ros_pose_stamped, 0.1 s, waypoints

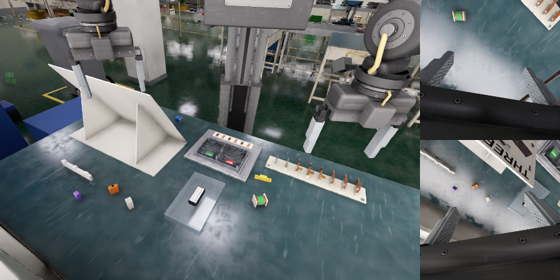R 518 -337 295, 0 0 -100, -43 90 0, 105. L 617 142 249, 0 0 -100, 0 100 0, 110. Base. Camera 938 -96 502, -78 -4 -62, -8 100 3
right_pose: {position: {x: 0.5184, y: -0.3374, z: 0.2951}, orientation: {x: 0.221, y: -0.975, z: -0.001, w: 0.000}}
right_gripper: {position: 0.1050}
left_pose: {position: {x: 0.6166, y: 0.1424, z: 0.2487}, orientation: {x: 0.000, y: -1.000, z: 0.000, w: 0.001}}
left_gripper: {position: 0.1100}
base: {forward: 0.0000, left: 0.0000, turn_left: 0.000}

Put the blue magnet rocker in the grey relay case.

right_pose: {position: {x: 0.5164, y: -0.3382, z: 0.2971}, orientation: {x: 0.321, y: -0.947, z: 0.000, w: 0.000}}
left_pose: {position: {x: 0.6164, y: 0.1427, z: 0.2489}, orientation: {x: 0.000, y: -1.000, z: 0.000, w: 0.000}}
